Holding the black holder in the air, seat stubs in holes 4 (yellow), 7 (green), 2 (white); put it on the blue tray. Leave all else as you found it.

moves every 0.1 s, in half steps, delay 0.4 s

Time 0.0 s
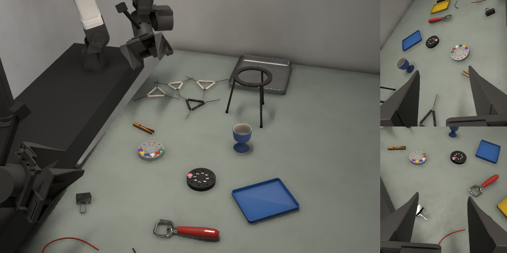C537 R441641409563557552562503422075 L470640507519546413403524491075

hold
R504500501496496499500 L500502500501504496500
R509502504488492499500 L502504501502508491500
R516504505481486498500 L505508504502514484500
R524504505475480496500 L508510503504520475460
R528506506471476496500 L508512503502524471460
R531508508468472496500 L505512504501524468481
R531510508468472496500 L505512504501524468500
R531510508469472494500 L505512504501524468500
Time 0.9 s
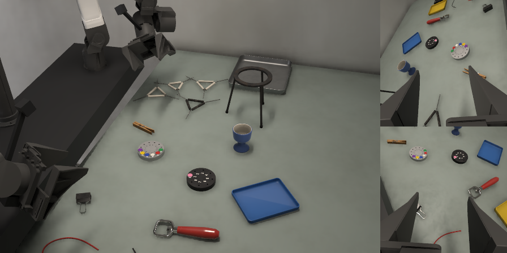C537 R445642410558563551571493430075 L470642507515545412407536502043

R531512508471472496500 L508512503500524470500
R533512510471472496500 L508512503500524470500
R536512509469472494500 L508510503498524469500
R533512510470472493500 L506512505497524468500
R533512510472470494500 L505512504496524469500
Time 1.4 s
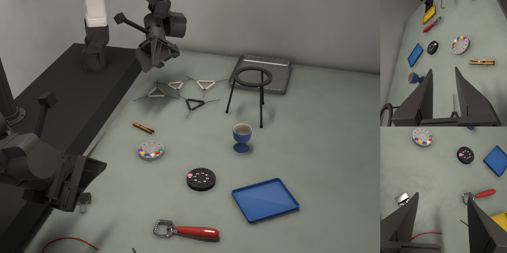C537 R451644413548574547585475453075 L472645508509543410422559520034

R534516511472470494500 L505512504497524468500
R536518512472470494500 L505510504497522468500
R534518511472470494500 L508510503496522469500
R536518512472470494500 L508512503494522468500
R536520512472470494500 L508512503494522468500
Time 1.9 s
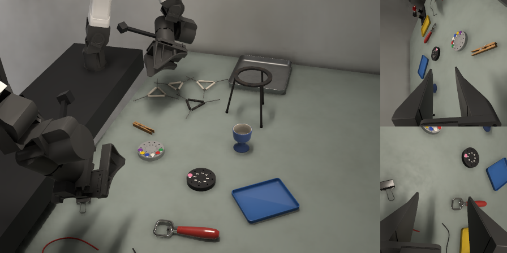C537 R458648415541582540591464479075 L473648510502540408444576532034

R535520514472470494500 L506510502494520468500
R536520515473468492500 L508512503492520467500
R537518518473468492500 L506512505491520468500
R535520516475468494500 L505512504492518471500
R536520519474468495500 L503508502494516475500
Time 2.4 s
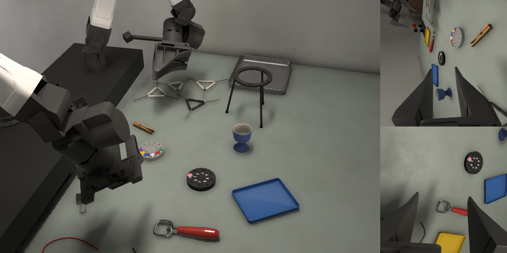C537 R466652418536589529591459512075 L474650511496537407474589537034

R536522519474468495500 L503506502494512481500
R534524521474468495500 L502504501497508488500
R533526520474470495500
R532526521474470495500
R532524521474468495500
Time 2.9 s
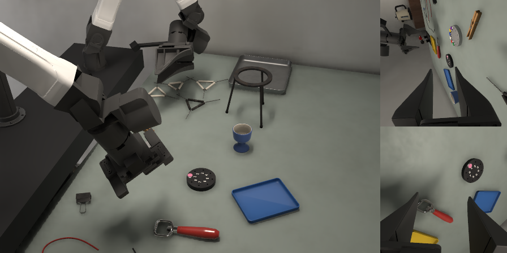C537 R476658423534592518579461548075 L475653512490533406502594533034

R533524522474468495500
R532524524474468495500
R529526524474468495500
R529528524474468495500
R528528526475468496500
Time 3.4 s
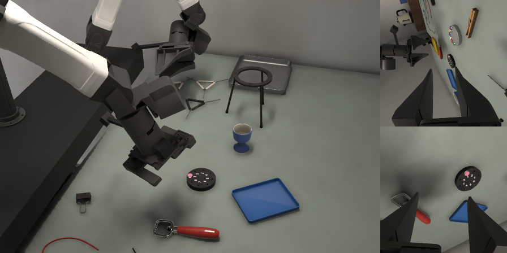C537 R484663428536593508563470572075 L475653512490533406504594533034

R530526527474468495500
R528524529474470495500
R527526528475470496500
R522524524478474496500
R514520518482482497500
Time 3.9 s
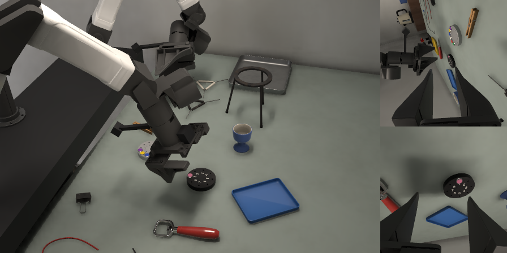C537 R491669434539592498540485591075 L475653512490533406504594533034

R509512512488488499500
R505506506
hold
hold
R508518499499502502500 L510496500
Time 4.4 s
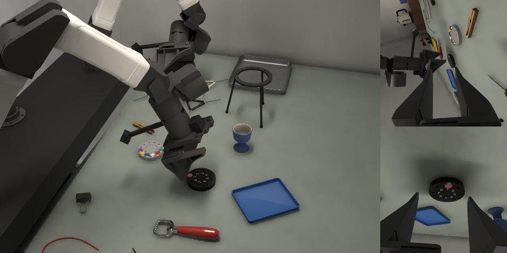C537 R496673440543590491522499598075 L475653512490533406504594533034

R516532499500502503500 L518494499
R520540500500502503500 L516494499
R522536494502504504500
R526526492
R528518493
R525514494
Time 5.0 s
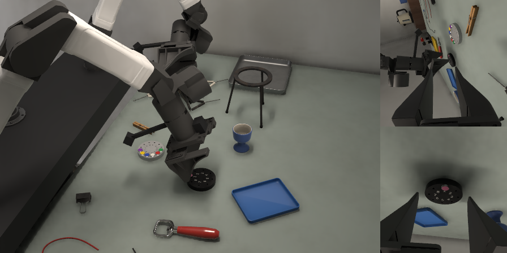C537 R498678440542590491522500598075 L478652512490533406504594533034

R519512494500500500460
R511510496499500502460
R503506500500500503460
R500506497500500503490
R498508496500500503490
